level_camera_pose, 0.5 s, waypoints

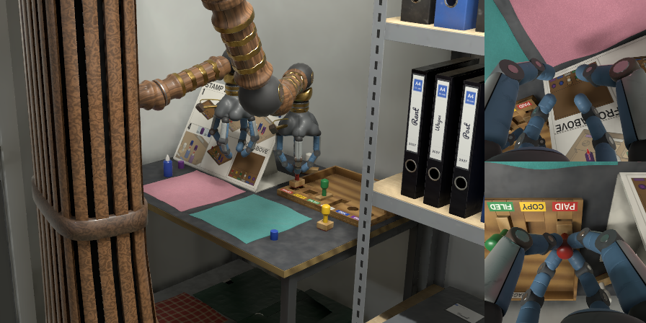R 177 752 2090, 1 100 1, 5 -1 100, 17, tips 0 -19 178, 18 0 178, 0 18 178, -18 0 178. L -18 712 2130, 0 100 0, -89 0 45, 49, tips 0 34 179, 33 0 179, 0 -34 179, -34 0 179. Base. Camera 841, 0 33 94, 100 -1 0
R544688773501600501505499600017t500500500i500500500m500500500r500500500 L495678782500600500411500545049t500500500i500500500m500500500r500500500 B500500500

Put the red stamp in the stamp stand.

R545691773501600502505498600002t500514492i477500486m500478487r523500486 Li499500500
